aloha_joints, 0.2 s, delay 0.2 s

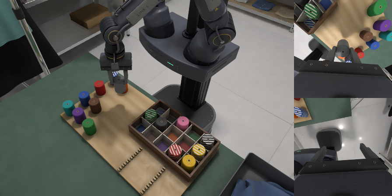R joints -10 -13 -13 121 -24 73 5, 281 -301 261, 0 0 -100, 0 -100 0, 110. L joints -38 41 -24 93 -4 55 71, 476 63 157, 0 0 -100, 76 -65 0, 44. Torso joints 502. Base. Camera 806 611 780, -43 -49 -76, -75 66 -1
[-0.667, 0.722, -0.418, 1.617, -0.068, 0.960, 1.233, 0.40, -0.176, -0.233, -0.222, 2.111, -0.420, 1.271, 0.088, 1.00, 0.502, 0.000, 0.000, 0.000]

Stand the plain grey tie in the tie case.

[-0.573, 0.517, -0.488, 1.851, -0.145, 0.879, 1.091, 0.35, -0.176, -0.233, -0.221, 2.111, -0.421, 1.271, 0.089, 1.00, 0.502, 0.000, 0.000, 0.000]
